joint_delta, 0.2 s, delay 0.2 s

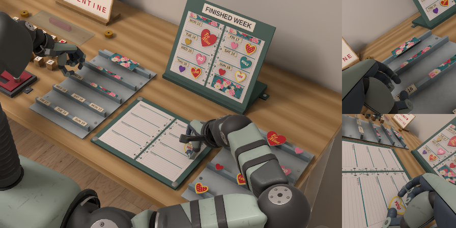R joints 123 63 57 117 37 -13 -54, 459 -165 25, -19 31 -93, 84 54 1, 16, tips 14 19 91, 14 57 92, 5 37 58, -8 35 51. L joints 124 56 50 99 34 -9 -43, 565 240 30, -5 -36 -93, -99 14 0, 8, tips 14 -24 90, 15 -55 91, 5 -36 63, -8 -33 56. Torso joints 549. Base. Camera -338 -545 1011, 63 34 -70, 47 -88 0

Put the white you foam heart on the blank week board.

R474512518556500549519498t500501499i500498499m500500500r500500500 L499500500500499501500501t500500500i500500500m500500500r500500500 B500500500
